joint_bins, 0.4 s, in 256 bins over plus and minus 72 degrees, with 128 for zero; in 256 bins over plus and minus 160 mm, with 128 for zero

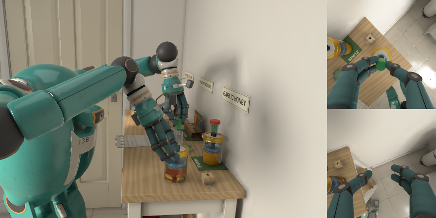R joints 74 72 -39 120 -110 92 -30, 514 -246 215, 57 0 -82, 0 -100 0, 42, tips 0 -30 146, 12 29 147, -12 29 146. L joints 109 42 -67 94 -87 91 -40, 483 3 228, 23 -10 -97, -46 -89 -2, 14, tips 0 16 145, 12 -14 146, -12 -15 147. Torso joints 476. Base. Camera 608 -835 466, -20 95 -23, 98 22 4

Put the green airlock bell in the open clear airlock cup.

128 128 128 128 128 128 128 85 128 128 128 128 128 128 128 128 128 128 127 127 127 127 127 128 0 128 128 128 128 128 128 128 128 128 128 128 128 128
